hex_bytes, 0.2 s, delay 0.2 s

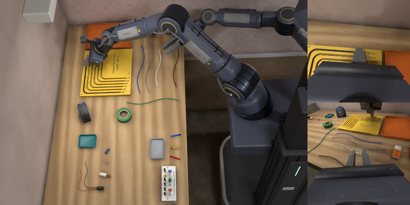R -60 1476 1156, -82 44 -36, -40 0 92, 20. L -413 1494 1117, -64 77 1, 1 0 100, 0. Camera 2368, -7 85 52, 100 8 0

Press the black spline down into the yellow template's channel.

800800800800800800D218467CC70F7E97FF823A2E
